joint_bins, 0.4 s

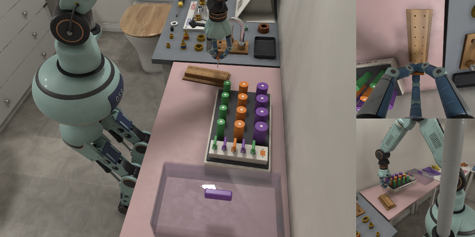R joints -16 23 111 -4 39 -31, 426 129 128, 0 0 -100, 64 77 0, 4, tips 0 -5 146, 6 4 146, -14 9 146. Torso joints 278. Base. Camera 499 -810 814, -17 65 -74, 98 18 -7

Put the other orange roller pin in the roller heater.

163 120 111 134 151 83 0 128 128 128 128 128 128 128 128 128 128 128 128 128
